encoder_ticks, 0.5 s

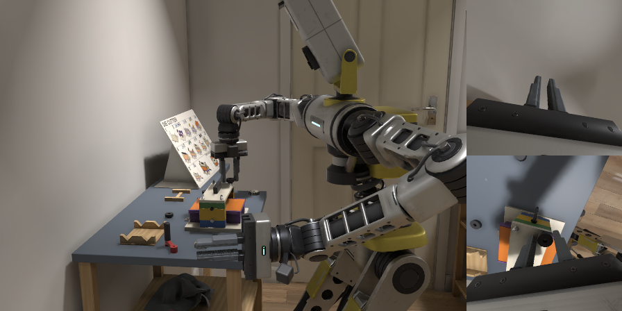R joints 70 81 -70 133 -92 92 127, 310 -303 119, 0 0 -100, -97 -24 0, 33. L joints 54 96 -97 131 -58 -54 43, 429 369 169, 100 0 0, 0 0 100, 13. Torso joints 378. Base. Camera 457 1155 511, -11 -97 -21, -99 11 -2
2847,2973,1250,3558,1000,3095,3495,33,2658,3137,948,3544,1386,1439,2538,13,378,0,0,2048

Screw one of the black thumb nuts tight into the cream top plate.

2867,2968,1226,3554,1001,3092,2711,33,2657,3135,946,3542,1384,1438,2540,13,380,0,0,2048
